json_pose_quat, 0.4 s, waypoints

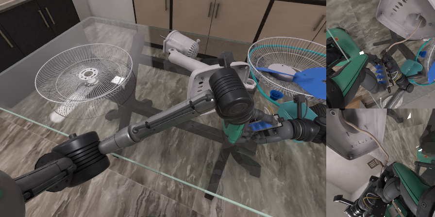R 445 -153 146, -30 77 57, 15 62 -77, 0, tips 21 37 105, 19 51 106, 7 45 63, -10 43 56, -22 42 51. L 415 -170 172, 23 -88 -41, -12 -44 89, 55, tips 9 -11 124, 25 -83 124, 5 -79 125, -10 -43 56, -22 -41 51. Camera 128 16 542, 62 14 -77, 20 -98 -2
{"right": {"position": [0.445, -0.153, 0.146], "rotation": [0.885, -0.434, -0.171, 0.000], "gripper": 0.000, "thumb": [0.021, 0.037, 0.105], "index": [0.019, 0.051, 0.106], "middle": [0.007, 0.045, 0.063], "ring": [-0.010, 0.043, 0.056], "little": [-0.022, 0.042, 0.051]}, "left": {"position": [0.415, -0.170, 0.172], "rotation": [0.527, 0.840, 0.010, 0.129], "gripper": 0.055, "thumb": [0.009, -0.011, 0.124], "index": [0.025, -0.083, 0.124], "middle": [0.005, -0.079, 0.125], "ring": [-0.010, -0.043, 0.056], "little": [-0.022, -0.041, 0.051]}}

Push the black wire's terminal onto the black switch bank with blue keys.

{"right": {"position": [0.444, -0.154, 0.148], "rotation": [0.867, -0.455, -0.205, 0.008], "thumb": [0.020, 0.054, 0.097], "index": [0.022, 0.038, 0.099], "middle": [0.007, 0.046, 0.063], "little": [-0.021, 0.042, 0.051]}, "left": {"position": [0.417, -0.177, 0.170], "rotation": [0.537, 0.834, 0.002, 0.125], "gripper": 0.039, "thumb": [0.017, -0.055, 0.112], "index": [0.022, -0.057, 0.120], "middle": [0.006, -0.061, 0.119]}}
